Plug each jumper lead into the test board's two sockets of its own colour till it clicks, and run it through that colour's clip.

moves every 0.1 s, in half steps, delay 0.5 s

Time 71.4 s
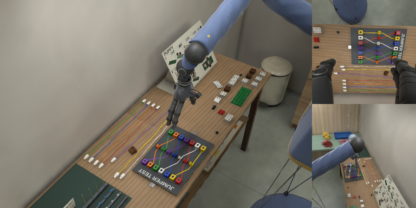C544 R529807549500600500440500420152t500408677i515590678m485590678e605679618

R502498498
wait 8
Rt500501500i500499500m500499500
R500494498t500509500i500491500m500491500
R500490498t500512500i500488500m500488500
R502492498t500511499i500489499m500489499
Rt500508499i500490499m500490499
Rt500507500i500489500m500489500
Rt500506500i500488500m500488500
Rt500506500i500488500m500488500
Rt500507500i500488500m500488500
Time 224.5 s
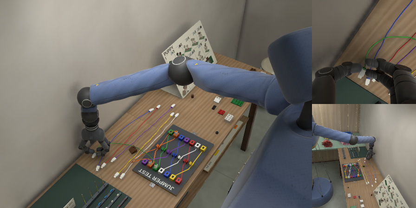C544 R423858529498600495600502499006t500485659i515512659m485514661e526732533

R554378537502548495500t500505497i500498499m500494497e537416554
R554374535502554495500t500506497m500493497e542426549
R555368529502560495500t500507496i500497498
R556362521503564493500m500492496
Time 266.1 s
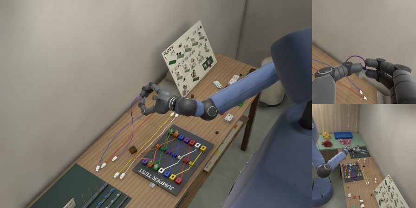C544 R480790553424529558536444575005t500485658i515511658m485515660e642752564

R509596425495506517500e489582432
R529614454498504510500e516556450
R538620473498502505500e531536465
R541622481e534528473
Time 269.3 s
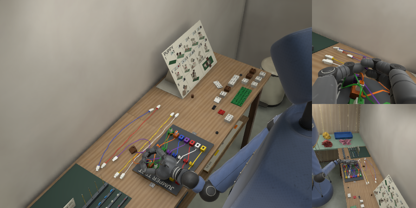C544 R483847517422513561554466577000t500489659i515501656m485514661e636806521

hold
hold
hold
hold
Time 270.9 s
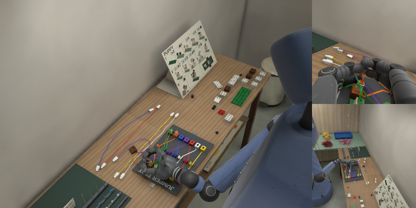C544 R483847517422513561554466577000t500489659i515501656m485514661e636806521

hold
hold
hold
hold
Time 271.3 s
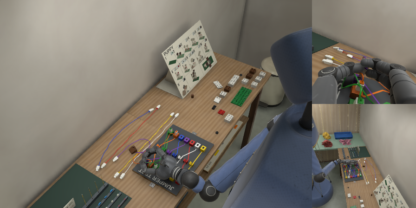C544 R483847517422513561554466577000t500489659i515501656m485514661e636806521

hold
hold
hold
hold
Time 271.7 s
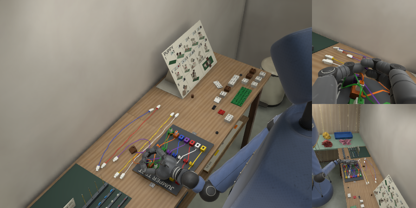C544 R483847517422513561554466577000t500489659i515501656m485514661e636806521

hold
hold
hold
hold
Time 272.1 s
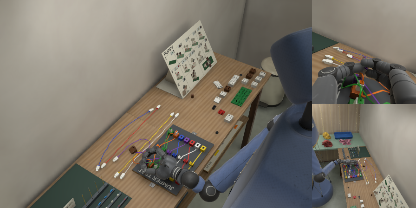C544 R483847517422513561554466577000t500489659i515501656m485514661e636806521

hold
hold
hold
hold
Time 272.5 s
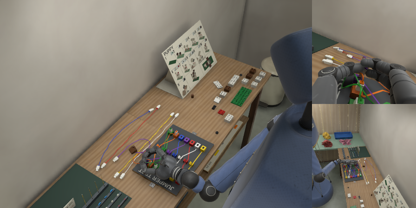C544 R483847517422513561554466577000t500489659i515501656m485514661e636806521

hold
hold
hold
hold
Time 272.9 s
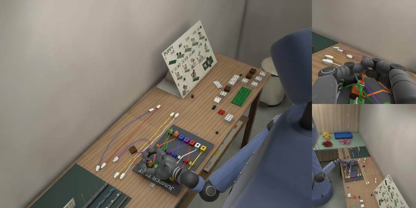C544 R483847517422513561554466577000t500489659i515501656m485514661e636806521

hold
hold
hold
hold
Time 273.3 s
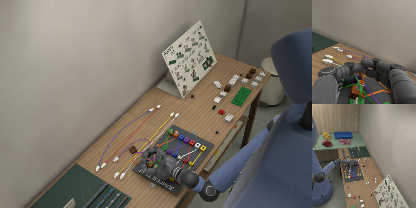C544 R483847517422513561554466577000t500489659i515501656m485514661e636806521

hold
hold
hold
hold
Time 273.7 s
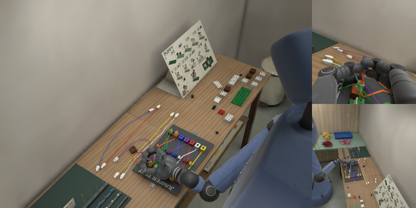C544 R483847517422513561554466577000t500489659i515501656m485514661e636806521

hold
hold
hold
hold
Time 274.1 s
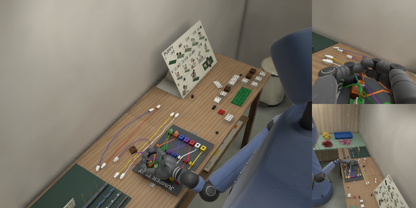C544 R483847517422513561554466577000t500489659i515501656m485514661e636806521

hold
hold
hold
R499498497501492498500
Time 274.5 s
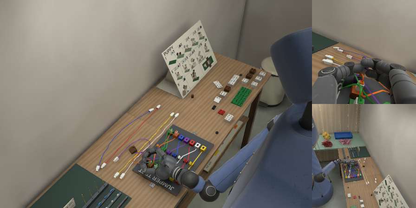C544 R483847517422513561554466577000t500489659i515501656m485514661e636806521

R499500497501484494500
R500500500501480494500
R501498498502478495500
R501500498502478495500
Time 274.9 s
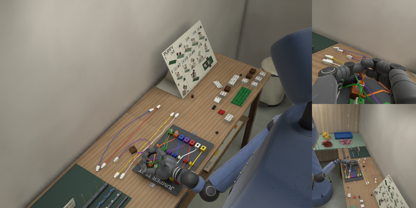C544 R483847517422513561554466577000t500489659i515501656m485514661e636806521

R501500498502478496500
R501500498502478496500e520450548
R501500498503476497500
R501500498504478500500
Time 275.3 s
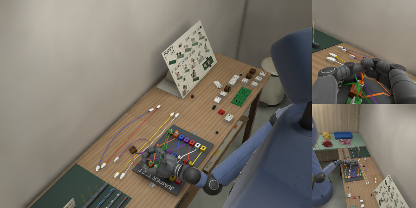C544 R482848517415516551542463583000t500489659i515501656m485514661e641799529

R501498498504482502500
R500498496502488501500
R501498498
hold
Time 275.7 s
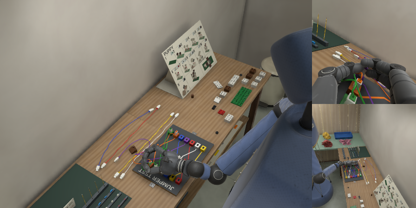C544 R482848516409517537528460587000t500489659i515501656m485514661e645790537

hold
R501498498
R503500497
R501502498
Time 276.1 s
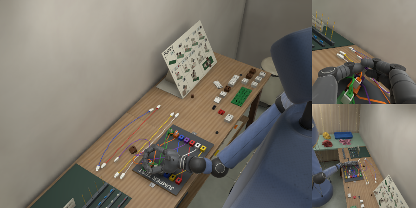C544 R482849516406516529521459589000t500489659i515501656m485514661e646786541

R498502499
R498502499
R498502499
R499502497
R501502498
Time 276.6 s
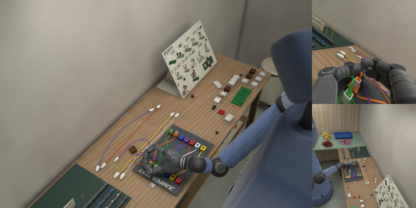C544 R483849516406516529520459589000t500489659i515501656m485514661e647786541

R501502498
R501504498
hold
hold
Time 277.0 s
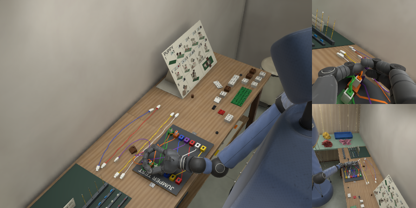C544 R482850516406516529520459589000t500489659i515501656m485514661e646786540

R503506497
R504512495
R504516495
R504518495e497502501
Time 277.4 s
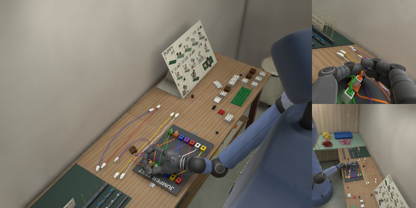C544 R482850516406516529521459589000t500489659i515501656m485515661e646787540

hold
R503510497
hold
hold
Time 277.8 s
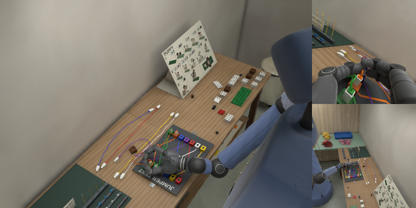C544 R482851516406516529521459589000t500490659i515501656m485515662e646787540

R502504496
R502498496i500494496m500480490
Rt500512490i500499498m500483491
Rt500500497i500509502m500494496
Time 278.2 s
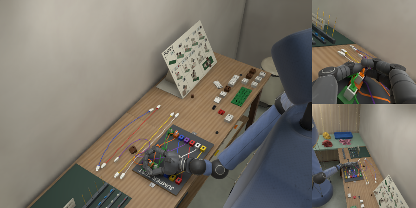C544 R482852516406516529521459589000t500490659i515501656m485515662e646787540

Rt500491500i500516504m500503498
R500498496t500490500i500516504m500504498
R500498496t500490501i500511503m500504499
Rt500493500i500507502m500503499
Rt500496499
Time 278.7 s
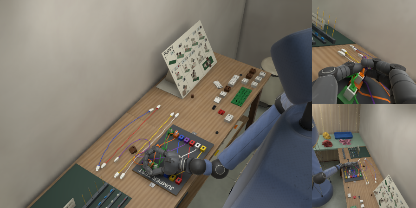C544 R482852516406516529520459589000t500489659i515502656m485515662e646787540

Ri500504501
hold
Rt500501500i500501500m500499500
Ri500498500
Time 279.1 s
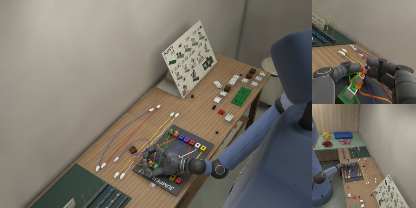C544 R482852516406516529520459589016t500479659i515517659m485519660e646787540

hold
Rt500502501
R499494497t500501501i500501500m500500501
R499478497
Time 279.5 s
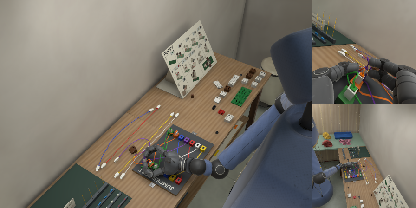C544 R482852516406516529521459589021t500477658i515521660m485520660e646787540

R502458496i500501500
R508438492503500499500e517470521
R511426490510498498500e517464525
R503436493539492487500e506466527
R493456497571486477500e490472526
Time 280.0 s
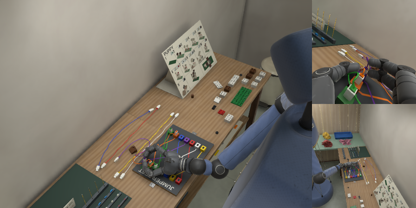C544 R482850516406516529521459589019t500479659i515520660m485520660e646787540

R484472502589482472500e478474525
R482484505594482470500e474476524
R481486504595482468500e472476523
R481486504597482469500e472476523
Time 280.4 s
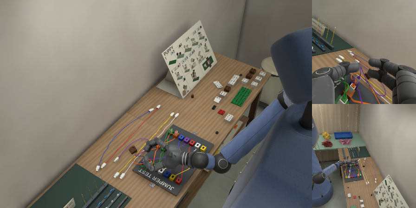C544 R484837515406517529516447583019t500479659i515520660m485520661e649780545

R481486504597480469500m500500499e472474523
R482486507595480468500t500500499e472472523
R482486507595480468500e471472522
R481486504595480468500e469472521
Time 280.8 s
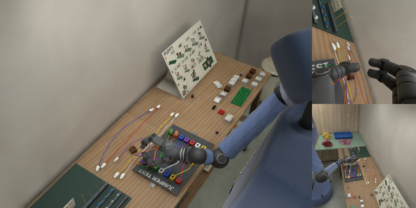C544 R480833516406518529491405531019t500479659i515520660m485520661e643776550

R481484504594480470500e469472521
R482484505594480470500e469470521
R482486505595480468500e469470521
R481488504596478466500e469466521
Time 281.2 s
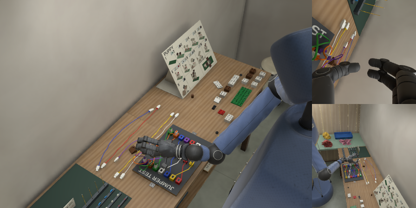C544 R476831517406519528470414459019t500479658i515520660m485520660e636770554

R478490506591476462500e466454527
R475494507585474457500e464440532
R473500506568474451500e465422539
R475506507552474447500e462408540
